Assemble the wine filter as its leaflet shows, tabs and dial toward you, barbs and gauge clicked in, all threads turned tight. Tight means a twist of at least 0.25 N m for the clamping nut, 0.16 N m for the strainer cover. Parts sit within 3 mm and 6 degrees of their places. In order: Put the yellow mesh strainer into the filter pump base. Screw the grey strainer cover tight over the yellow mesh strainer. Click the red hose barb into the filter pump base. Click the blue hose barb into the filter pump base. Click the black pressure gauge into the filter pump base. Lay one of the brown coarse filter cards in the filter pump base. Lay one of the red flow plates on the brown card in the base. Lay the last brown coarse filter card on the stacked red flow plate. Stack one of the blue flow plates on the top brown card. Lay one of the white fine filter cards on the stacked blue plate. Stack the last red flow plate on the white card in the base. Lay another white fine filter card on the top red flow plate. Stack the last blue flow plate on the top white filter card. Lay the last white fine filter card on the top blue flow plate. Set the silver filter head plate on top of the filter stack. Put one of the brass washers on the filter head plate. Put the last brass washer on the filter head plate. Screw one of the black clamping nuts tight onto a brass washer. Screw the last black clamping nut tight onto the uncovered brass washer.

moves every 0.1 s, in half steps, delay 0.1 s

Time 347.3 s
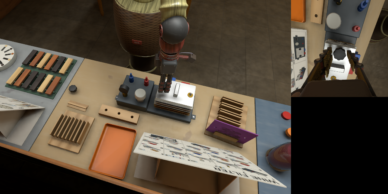C560 R522656359499600500492499600046e511510431

R499496502500376500500
R499496502500376500500
R499496502500376500500
R498496503500378500500
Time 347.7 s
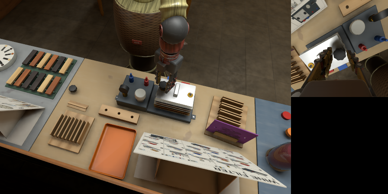C560 R522656359499600500419499558046e511510431

R498496503500378500500
R498496503500378500500
R499498502500376500500
R499496502500376500500
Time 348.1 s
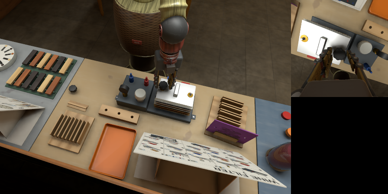C560 R522656359499600500403500476046e511510431

R498496503500378500500
R498496503500378500500
R499498504500378500500
R500498503500376500500
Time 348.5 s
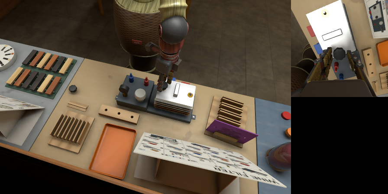C560 R522656359500600501455500411046e511510431

R499496502500376500500
R499496502500378500500
R498496503500378500500
R498498503498384499500
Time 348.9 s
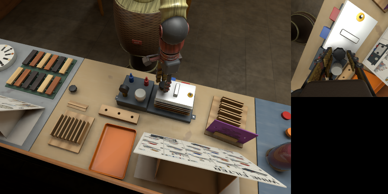C560 R522656359499600501539501408046e511510431

R499496502498424499500
hold
R499496502500496500500
hold
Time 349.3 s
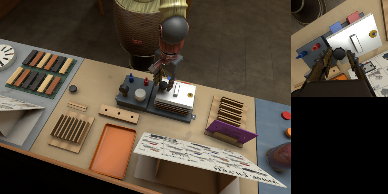C560 R522656359499600501575501434046e511510431

R498496503500500500460
R498496503500500500460
R499496504500500500460
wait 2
R499498502500500500460
